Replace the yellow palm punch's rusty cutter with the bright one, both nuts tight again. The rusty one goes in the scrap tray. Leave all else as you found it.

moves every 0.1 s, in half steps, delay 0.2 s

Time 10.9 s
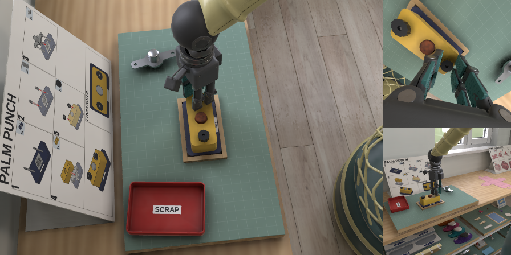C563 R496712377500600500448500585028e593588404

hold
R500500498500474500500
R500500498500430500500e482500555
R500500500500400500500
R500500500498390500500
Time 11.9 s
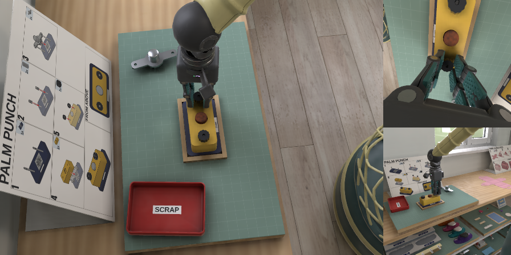C563 R497712377499600501400499494021e586590425

R500500500498392500500
R500500500498392498500e472540572
R500500498498390498500
R500500498498390500500
R500500498498392500500e475544558
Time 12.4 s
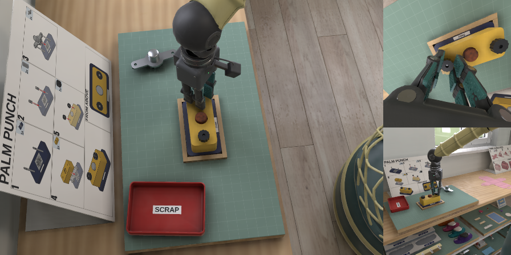C563 R497712377500600501455500411021e579598445

R500500498498390500500
R500500500498390500500e477546550
R500500498498392500500
R500500498498392500500e481544539
R500500498498390500500
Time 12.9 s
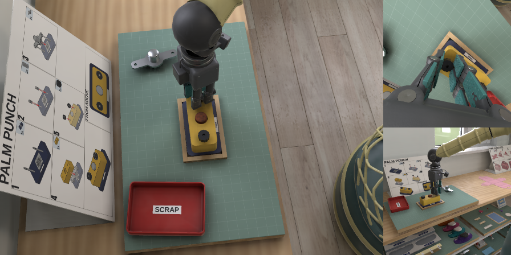C563 R497712377499600501555501417021e573610459

R500500498500390498500e483546533
R500500498500392500500
R500500498498394500500e486540528
R500500500498396500500
R500500500498396500500e487538522
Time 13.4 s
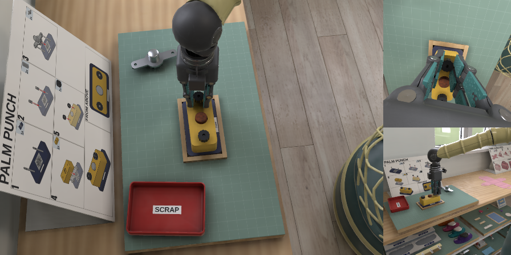C563 R497712377500600500599500516021e568623470

R500500498500396500500
R500500498500396500500e488536518
R500500498500408500500
R500500500500448500500
R500500500500484500500
